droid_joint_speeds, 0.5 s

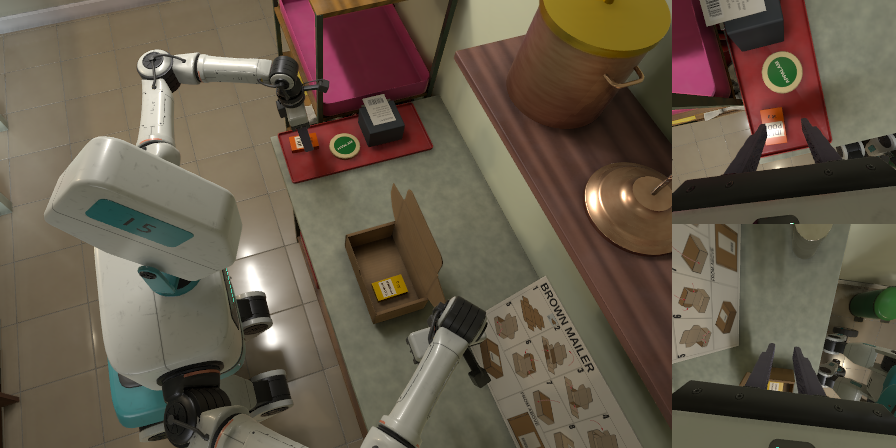R joints 126 40 -114 85 -63 93 -50, 498 -248 196, 0 0 -100, -100 0 0, 34. L joints 109 84 -104 108 -89 85 -160, 424 438 73, 17 -2 -99, -8 -100 1, 64. Torso joints 204. Base. Camera 229 -395 1215, 15 43 -89, 96 -29 2

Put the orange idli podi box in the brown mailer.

[0.00, 0.00, 0.00, 0.00, 0.00, 0.00, 0.00, 0.74, -0.02, 0.08, 0.02, -0.06, -0.01, -0.01, -0.15, 0.50, 0.000, 0.000, 0.000, 0.000]
